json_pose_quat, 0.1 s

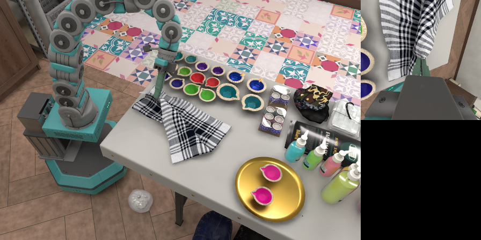R 464 -72 67, -18 -54 -82, -35 -75 57, 2. Camera 642 -753 856, -8 59 -80, 99 14 0
{"arm": {"position": [0.464, -0.072, 0.067], "rotation": [0.297, 0.934, -0.198, -0.031], "gripper": 0.002}}

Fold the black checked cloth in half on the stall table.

{"arm": {"position": [0.470, -0.053, 0.044], "rotation": [0.351, 0.915, -0.195, -0.040], "gripper": 0.000}}
